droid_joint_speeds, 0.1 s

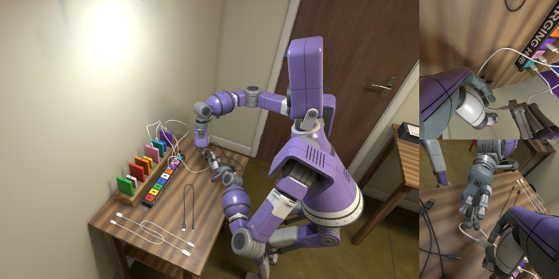R joints 107 25 -84 81 97 -78 -61, 517 -35 117, 14 -24 -96, -41 87 -28, 1, tips 16 34 107, 19 55 107, 6 45 62, -10 43 56. L joints 45 40 -58 122 -2 -27 -138, 459 -23 114, 67 -67 32, -18 27 95, 20, tips 15 -30 124, 24 -64 125, 6 -64 125, -10 -40 66. Torso joints 398. Base. Camera 179 874 1049, 24 -71 -66, -92 -38 8

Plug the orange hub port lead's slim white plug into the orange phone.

[0.07, -0.26, -0.05, -0.29, 0.03, -0.28, -0.36, 1.00, -0.001, -0.010, 0.010, 0.001, 0.010, 0.010, 0.000, 0.000, 0.000, 0.000, 0.000, 0.000, 0.00, 0.00, 0.00, 0.00, 0.00, 0.00, 0.00, 0.79, 0.000, 0.000, 0.000, 0.000, 0.000, 0.000, 0.000, 0.000, 0.000, 0.000, 0.000, 0.000, -0.001, 0.000, 0.000, 0.00]
